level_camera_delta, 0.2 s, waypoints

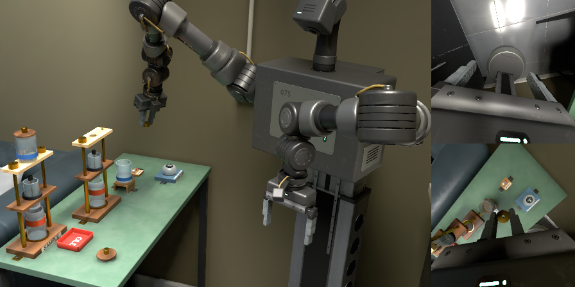R -238 588 1671, -22 94 27, 78 0 63, 26. L 196 620 1001, 0 100 0, -74 0 68, 110. Base. Camera 853, 1 37 93, 100 -3 0

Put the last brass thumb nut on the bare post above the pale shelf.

R467472467499468500474 L500500500 B500500500
